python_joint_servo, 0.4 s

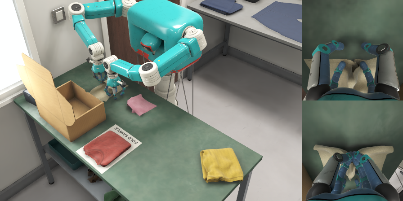R joints 89 46 -94 112 -92 69 121, 396 -137 52, 0 0 -100, -79 61 0, 0, tips 0 -4 123, 4 0 124, 0 6 122, -10 0 124. L joints 80 16 -82 89 -102 83 140, 387 -12 14, 1 4 -100, 64 77 4, 53, tips 0 33 123, 33 0 123, 0 -33 123, -33 0 123. Torso joints 417. Base. Camera 1237 1293 1257, -50 -58 -64, -74 67 -3
right.servo_j([1.552, 0.804, -1.647, 1.950, -1.612, 1.199, 2.109])
right.gripper.move(0.000)
right.move_thumb(0.000, -0.004, 0.123)
right.move_index(0.004, 0.000, 0.124)
right.move_middle(0.000, 0.006, 0.122)
right.move_ring(-0.010, 0.000, 0.124)
left.servo_j([1.394, 0.287, -1.434, 1.561, -1.785, 1.450, 2.436])
left.gripper.move(0.053)
left.move_thumb(0.000, 0.033, 0.123)
left.move_index(0.033, 0.000, 0.123)
left.move_middle(0.000, -0.033, 0.123)
left.move_ring(-0.033, 0.000, 0.123)
torso.move(0.417)
base.move(0.000, 0.000, 0.000)

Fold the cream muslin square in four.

right.move_thumb(0.000, 0.027, 0.095)
right.move_index(-0.037, 0.000, 0.076)
right.move_middle(0.000, -0.031, 0.082)
right.move_ring(0.033, 0.000, 0.080)
left.servo_j([1.392, 0.292, -1.438, 1.557, -1.785, 1.447, 2.415])
left.gripper.move(0.108)
left.move_thumb(0.000, 0.054, 0.123)
left.move_index(0.054, 0.000, 0.123)
left.move_middle(0.000, -0.069, 0.121)
left.move_ring(-0.068, 0.000, 0.120)
